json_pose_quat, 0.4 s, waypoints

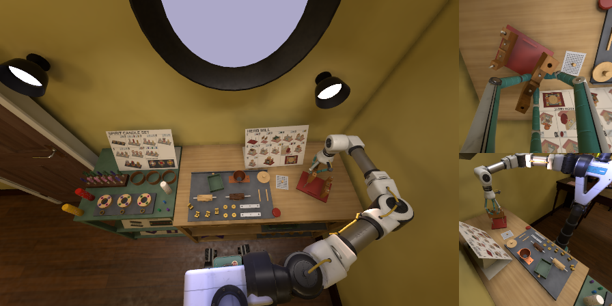R 521 -571 179, 1 -3 -100, 58 82 -2, 29, tips 0 -16 201, 20 13 200, -19 13 200. Base. Camera 45 -19 1183, 54 -4 -84, -8 -100 -1
{"arm": {"position": [0.521, -0.571, 0.179], "rotation": [0.009, 0.302, 0.953, -0.012], "gripper": 0.029, "thumb": [0.000, -0.016, 0.201], "index": [0.020, 0.013, 0.200], "middle": [-0.019, 0.013, 0.200]}, "base": [0.000, 0.000, 0.000]}

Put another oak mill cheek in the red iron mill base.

{"arm": {"position": [0.522, -0.571, 0.121], "gripper": 0.015, "thumb": [0.000, 0.009, 0.192], "index": [0.016, -0.006, 0.196], "middle": [-0.015, -0.006, 0.196]}}
